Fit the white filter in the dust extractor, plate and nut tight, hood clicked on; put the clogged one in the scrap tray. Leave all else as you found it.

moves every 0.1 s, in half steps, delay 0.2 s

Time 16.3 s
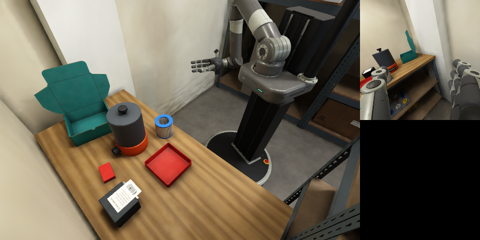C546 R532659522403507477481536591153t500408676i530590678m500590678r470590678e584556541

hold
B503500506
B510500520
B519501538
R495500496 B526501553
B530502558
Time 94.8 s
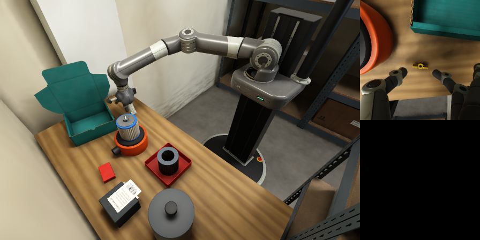C546 R425687442500600499441501581063t500456676i530625657m500542678r470625657e512598485

hold
hold
R502512501502502501500
R503524502503506499500
R503536502501506498500
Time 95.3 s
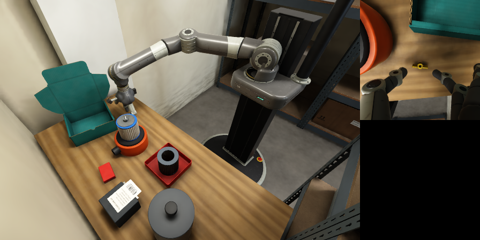C546 R425688442499600500442500581063t500456676i530625657m500542678r470625657e512598486

R502540501500504500500
R502534501
R499520502
R499510502
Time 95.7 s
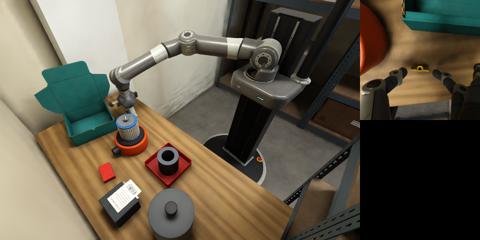C546 R426695443500600500444500583063t500456676i530625657m500542678r470625657e511602484

hold
hold
hold
Rt500505500m500495500
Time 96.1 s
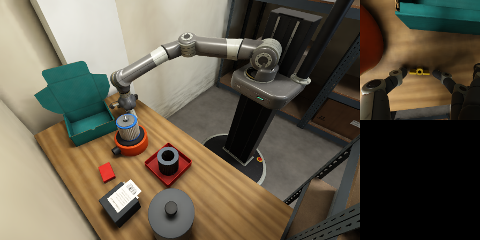C546 R425697443500600501444499583063t500456676i530625657m500542678r470625657e511602484

hold
Rt500505500m500495500
Rt500505500m500495500
Rt500505500m500495500
Rt500505500m500495500
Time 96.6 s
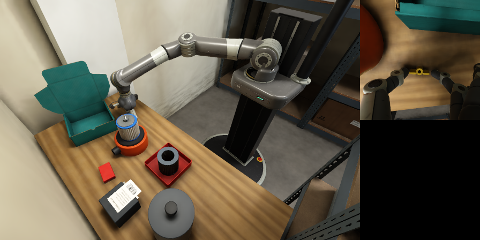C546 R425697443500600501444499583054t500460676i530625657m500537678r470625657e511602484

Rt500505500m500495500
Rt500502499m500496499
Rt500505499i500496504m500491498r500497503
Rt500509498i500493506m500485496r500493506
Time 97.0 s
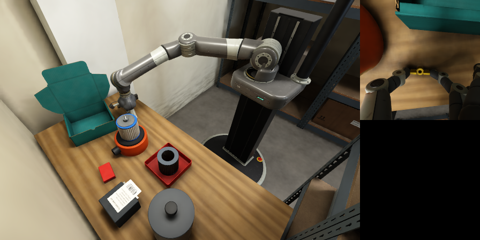C546 R425697443500600500444499583047t500464676i530625657m500534679r470625657e511602484

R501490498t500510498i500493506m500485496r500493506
R501474498t500511497i500492506m500484496r500492506e503494507
R503448492i500492506r500492506
R506426480i500492506r500492506
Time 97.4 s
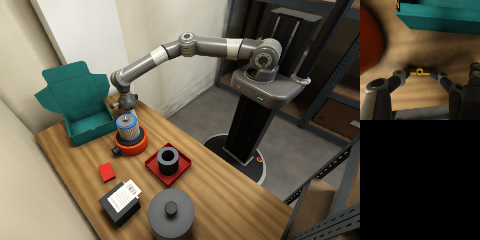C546 R425696443500600500444499583045t500464676i530618662m500533678r470618662e512602485

R508408465i500492505r500492505
R509400456i500492505r500492505
R508394453i500492505r500493504
R510392452t500510498i500492505r500492504e496440476
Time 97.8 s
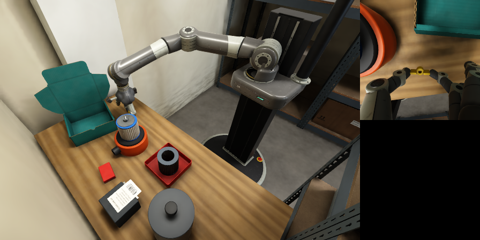C546 R427676436499600500444499583045t500465676i530607670m500533678r470607670e512590485

R511392453e497444475
R511396453r500494503e499444471
R512404441i500499500r500494503e498448463
R515416429
